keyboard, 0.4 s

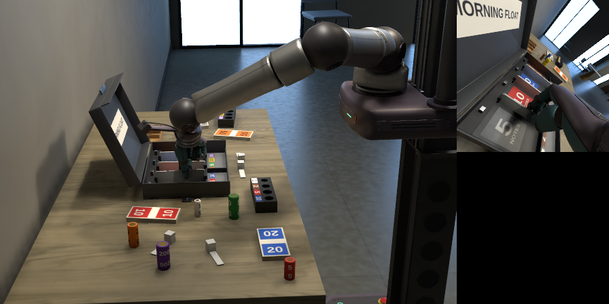R -120 634 1446, 1 100 6, -3 -6 100, 0, tips 15 42 124, 24 53 126, 6 53 125, -10 42 56, -22 42 51. Base. Camera 671, -1 37 93, 100 1 0

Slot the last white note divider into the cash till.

> thumb -6 -31 23 index 5 16 10 middle 1 14 10 ring 0 1 -2
